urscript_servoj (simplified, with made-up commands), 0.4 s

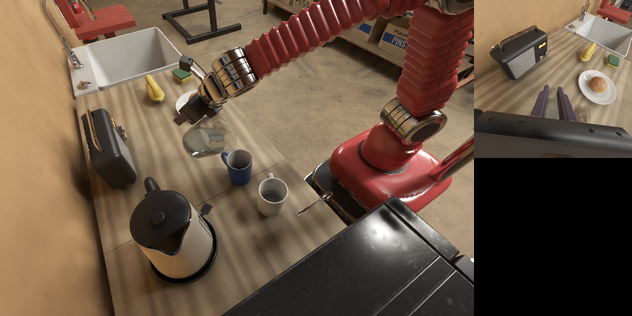R joints 19 18 97 -48 38 72, 632 -340 181, 36 -61 -71, -86 -52 0, 22. Camera 723 177 618, -28 -54 -79, -86 50 -4
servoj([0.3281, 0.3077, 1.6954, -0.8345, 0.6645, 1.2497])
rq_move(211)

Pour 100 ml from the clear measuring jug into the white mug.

servoj([0.2885, 0.2616, 1.7816, -1.0576, 0.6509, 1.4730])
rq_move(252)
